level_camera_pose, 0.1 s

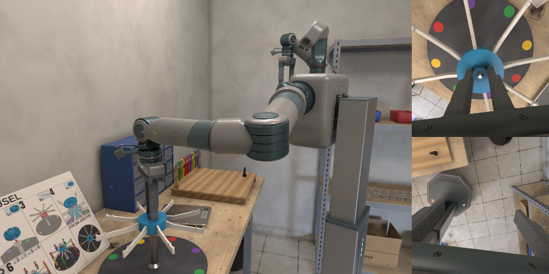R 467 23 1646, 0 100 0, 63 0 78, 128. L -163 390 780, 0 100 0, -45 0 89, 26. Base. Camera 571, 0 19 98, 100 0 0
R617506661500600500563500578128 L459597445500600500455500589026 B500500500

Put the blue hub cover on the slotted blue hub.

L459598445500600500455500589044
